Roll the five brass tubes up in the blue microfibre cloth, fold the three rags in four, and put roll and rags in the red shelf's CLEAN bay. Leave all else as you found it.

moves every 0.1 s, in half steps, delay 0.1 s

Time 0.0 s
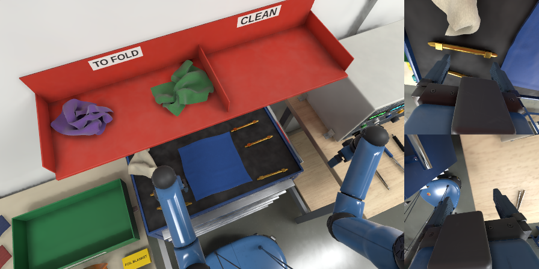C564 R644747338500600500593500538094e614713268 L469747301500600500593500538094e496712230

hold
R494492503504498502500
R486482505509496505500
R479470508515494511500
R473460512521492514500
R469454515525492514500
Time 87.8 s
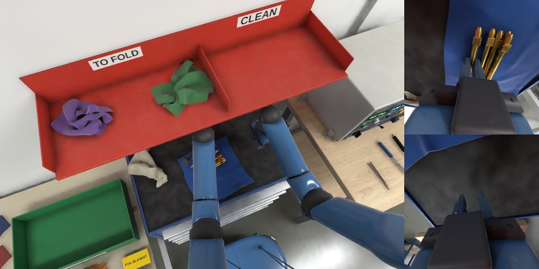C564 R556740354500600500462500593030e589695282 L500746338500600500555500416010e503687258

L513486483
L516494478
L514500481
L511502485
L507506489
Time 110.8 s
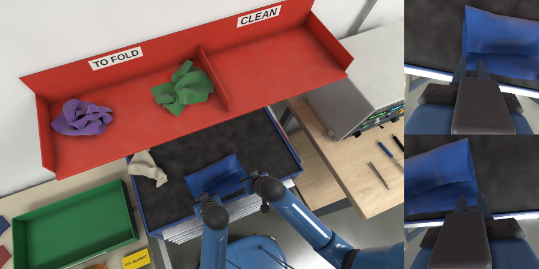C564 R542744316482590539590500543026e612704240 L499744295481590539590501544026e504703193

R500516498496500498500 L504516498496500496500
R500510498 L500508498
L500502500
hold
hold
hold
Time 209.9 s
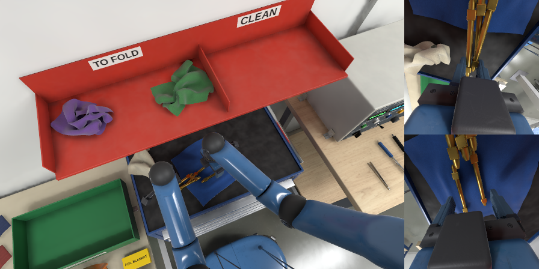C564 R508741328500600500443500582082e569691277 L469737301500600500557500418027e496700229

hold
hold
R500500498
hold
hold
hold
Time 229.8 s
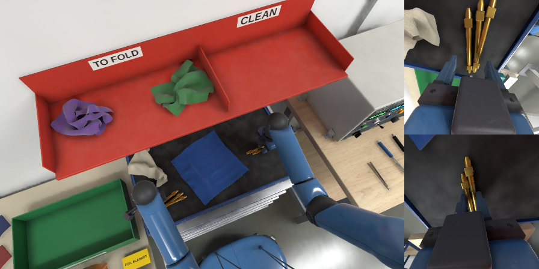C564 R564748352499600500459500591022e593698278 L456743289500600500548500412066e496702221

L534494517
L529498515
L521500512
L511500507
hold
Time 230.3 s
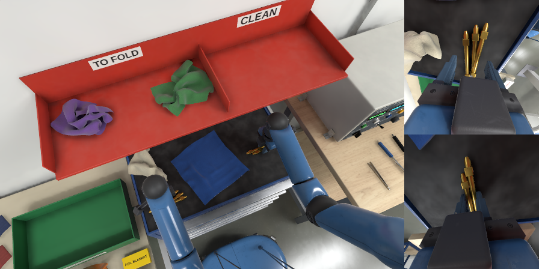C564 R564748352499600500459500591022e593697278 L463742293499600500548500412066e497702222

hold
hold
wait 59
L495500486
L489504471500496500500
L484506459500492500500
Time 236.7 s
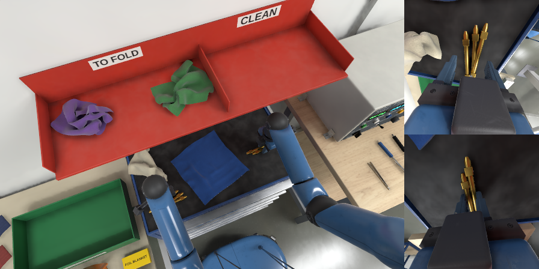C564 R564748352499600500459500591022e593697278 L463742292500600500548500412066e497702222

L480506454500492500500
L484506461500494500500
L494506472
L502504480
L506502481
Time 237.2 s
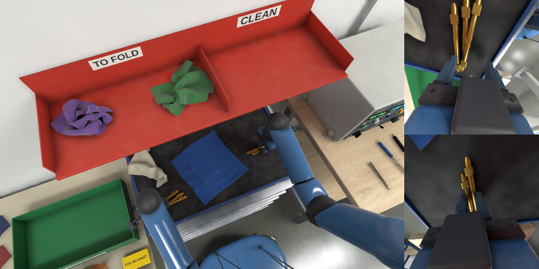C564 R564748352499600500459500591022e593697278 L459744281500600500553500415066e499703215

L510500481
L512500481
L511500483
L509500485
hold
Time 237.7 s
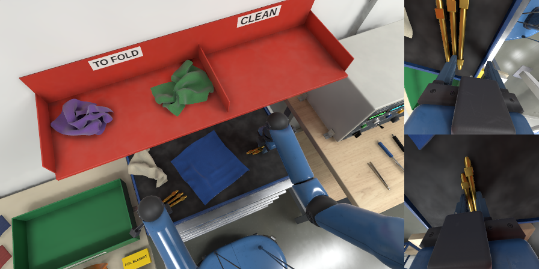C564 R564748352499600500459500591022e593697278 L462744277500600500553500415066e502704210

hold
L500500500
hold
hold
hold
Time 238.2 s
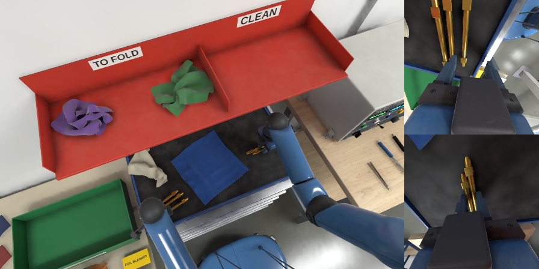C564 R564748352499600500459500591022e593697278 L462744276500600500553500415066e503704209

hold
L503500510500498500506
L504498522
L505498534500496500500
L506498542500494498500
L506498544500494498500
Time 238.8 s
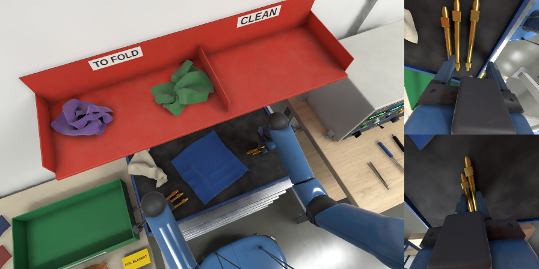C564 R564748352499600500459500591022e593698278 L463744281500600500555500417072e501704212

L506498542500494500500
L505498536502494500500
L504498526
L503498512
L500498504500500500500
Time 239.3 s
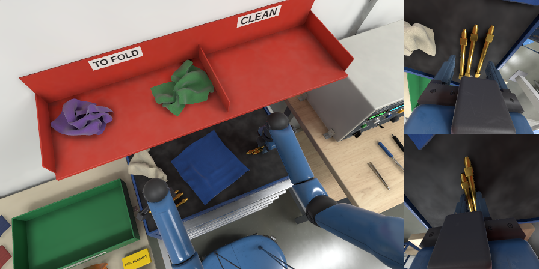C564 R564748352499600500459500591022e593698278 L465744291501600500559500419072e498703220

hold
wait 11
L502500498
L502504496
L502508496
L502512496500498502500
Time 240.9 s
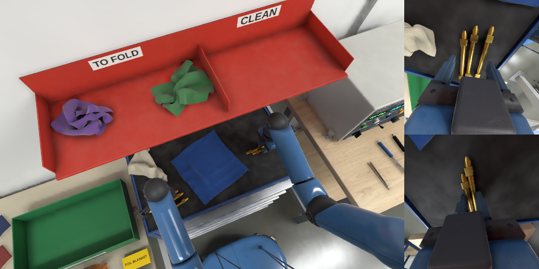C564 R564748352499600500459500591022e593697278 L465744291501600500559500419072e498703220

L502514496
L500516498500500500500
L500514498
L500508500
hold
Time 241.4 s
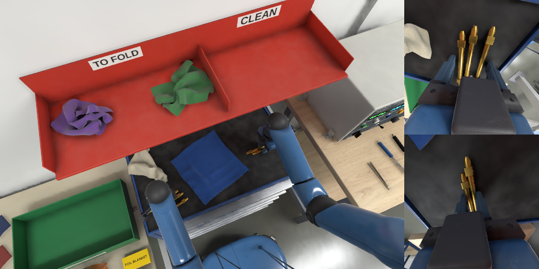C564 R564748352499600500459500591022e593698278 L465748290500600500559500419072e499703219

hold
hold
hold
hold
L500500498500500500460
L500500498500500500460
L500500500500500500460
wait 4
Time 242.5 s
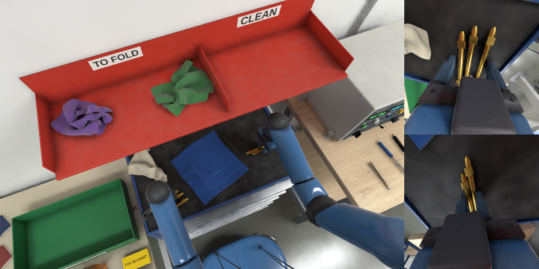C564 R564748352499600500459500591022e593697278 L465749290500600500559500419072e499703219

L500498498500500500460
L500498498500500500460
L500500500500500500462
hold
hold
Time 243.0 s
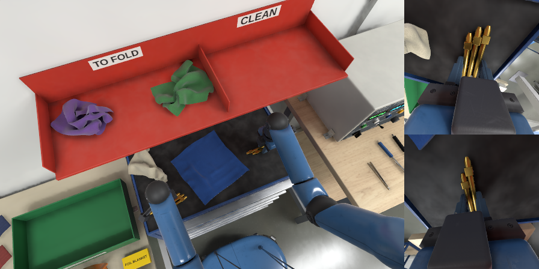C564 R564748352499600500459500591022e593697278 L465749290500600500559500419038e499703219

hold
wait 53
L502492500500498500500
L504484502
L507478507500496500500
L513476513500496500500
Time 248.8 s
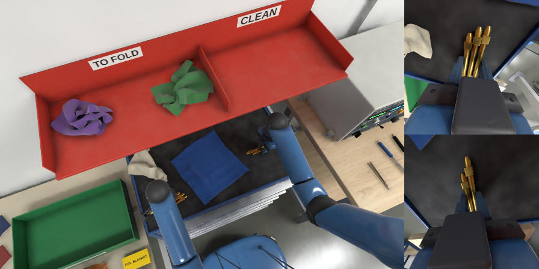C564 R564748352499600500459500591022e593698278 L465747290500600500560500420038e499703219

L526482526
L540490539500498500500
L548494546
L550496548
L550498548
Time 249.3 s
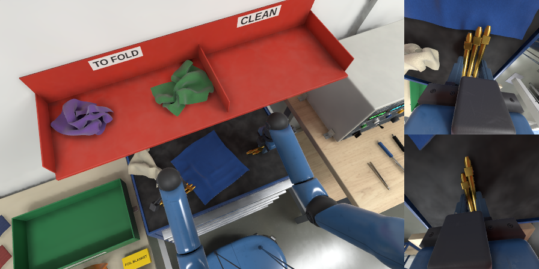C564 R564748352500600500459500591022e593698278 L475743300500600500562500422038e499702225

L552498548
L552498548
L551500550
L551502550
L550500548
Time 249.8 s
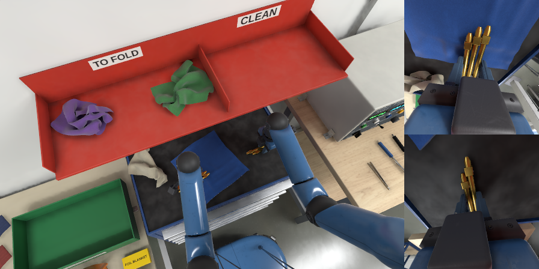C564 R564748352500600500459500591022e593698278 L489744314500600500562500422038e500699235

L550500548
L550500548
L548500546
L544502542
L531508529
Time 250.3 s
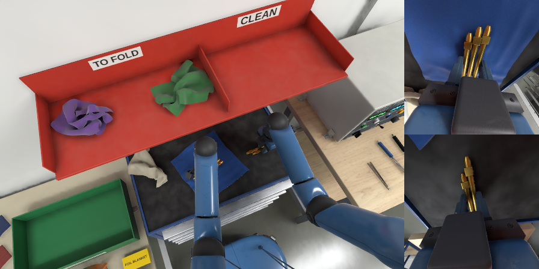C564 R564748352500600500459500591022e593698278 L503744327500600500562500422038e504694246

L515512515
L505514506
L502512500
hold
hold
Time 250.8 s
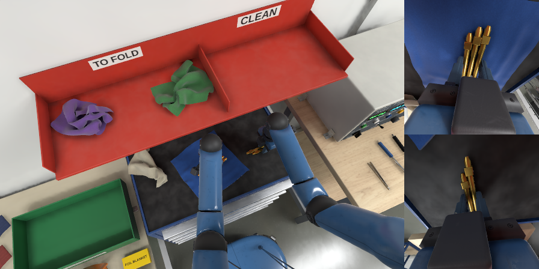C564 R564748352499600500459500591022e593698278 L506748330500600500562500422038e506692250

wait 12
L500500500500500500515
L500500500500500500512
hold
hold
hold
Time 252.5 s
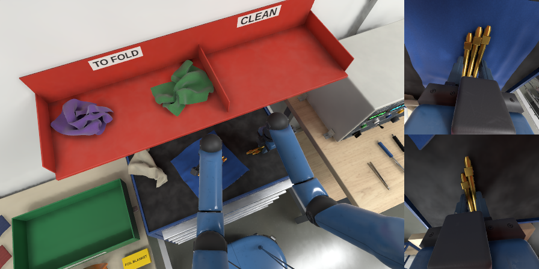C564 R564748352499600500459500591022e593697278 L506748330500600500562500422038e506692250

hold
hold
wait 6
L500496498
L500490498
L500486500
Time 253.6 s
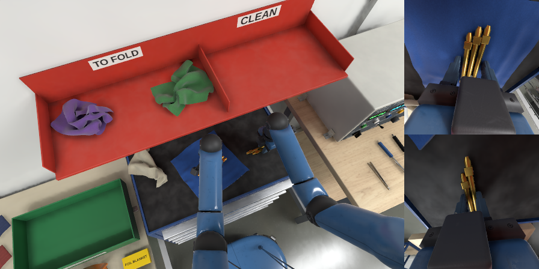C564 R564748352499600500459500591022e593697278 L506747330500600500562500422050e506692250

L500482500
L500482500
L500482500
L500484500
L500490500
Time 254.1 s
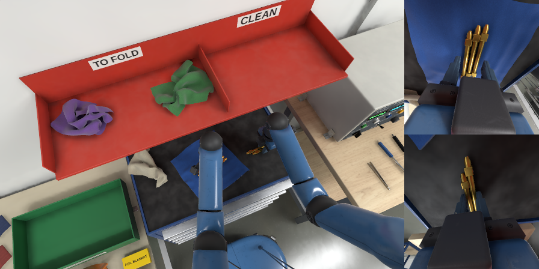C564 R564748352499600500459500591022e593697278 L506743330500600500562500422050e506692251

L500494498
hold
L500500500
hold
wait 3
R500492500 L493498487500492500476
